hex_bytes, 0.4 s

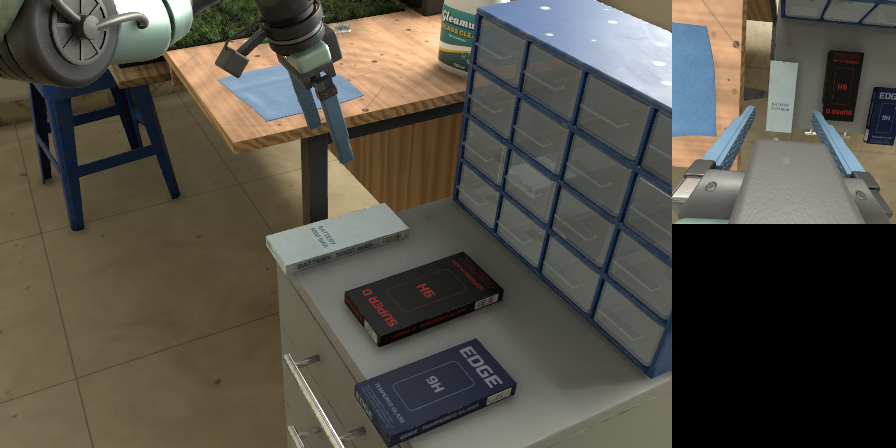R -8 420 759, 24 96 15, 44 3 -90, 80. Camera 601, 0 59 81, 100 0 0

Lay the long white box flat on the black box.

8137D985D80B830807000
